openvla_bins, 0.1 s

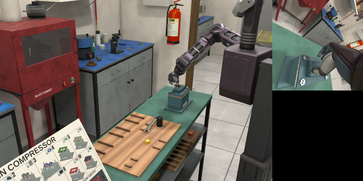R 234 -30 1660, 14 88 46, -51 -33 79, 11, tips 15 23 90, 14 56 91, 5 37 62, -8 34 56, -18 33 50. Base. Camera 775, 0 -92 -39

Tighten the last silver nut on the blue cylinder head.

125 132 128 129 123 125 35 128 128 128 128 128 128 128 128 128 128 128 128 128 128 128 128 128 128
